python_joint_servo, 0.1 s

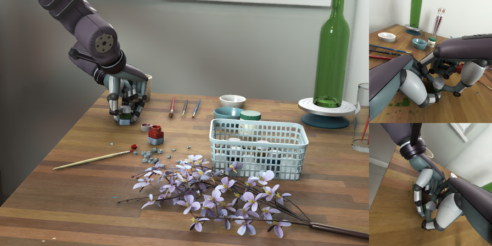R joints 28 44 29 106 -36 8 -26, 646 -191 26, 5 4 -100, 72 69 7, 10, tips 17 24 121, 16 62 122, 7 35 69, -9 34 61, -23 34 55. L joints 10 74 40 82 38 -9 -42, 656 -187 15, -6 -78 -63, -100 8 0, 14, tips 16 -14 139, 15 -49 142, 7 -37 66, -9 -36 58, -23 -36 52. Torso joints 476. Camera 450 -1666 473, 22 93 -30, 97 -22 4
right.servo_j([0.492, 0.760, 0.504, 1.858, -0.623, 0.146, -0.459])
right.gripper.move(0.010)
right.move_thumb(0.017, 0.024, 0.121)
right.move_index(0.016, 0.062, 0.122)
right.move_middle(0.007, 0.035, 0.069)
right.move_ring(-0.009, 0.034, 0.061)
right.move_little(-0.023, 0.034, 0.055)
left.servo_j([0.177, 1.298, 0.702, 1.438, 0.658, -0.159, -0.737])
left.gripper.move(0.014)
left.move_thumb(0.016, -0.014, 0.139)
left.move_index(0.015, -0.049, 0.142)
left.move_middle(0.007, -0.037, 0.066)
left.move_ring(-0.009, -0.036, 0.058)
left.move_little(-0.023, -0.036, 0.052)
torso.move(0.476)

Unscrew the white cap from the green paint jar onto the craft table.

right.servo_j([0.725, 0.948, 0.863, 1.667, -0.585, 0.568, -0.925])
right.gripper.move(0.000)
right.move_thumb(0.017, 0.028, 0.120)
right.move_index(0.017, 0.058, 0.121)
right.move_middle(0.007, 0.036, 0.067)
right.move_ring(-0.009, 0.035, 0.058)
right.move_little(-0.023, 0.035, 0.053)
left.servo_j([0.169, 1.296, 0.694, 1.434, 0.662, -0.155, -0.737])
left.gripper.move(0.000)
left.move_thumb(0.019, -0.047, 0.130)
left.move_index(0.020, -0.019, 0.125)
left.move_middle(0.007, -0.037, 0.067)
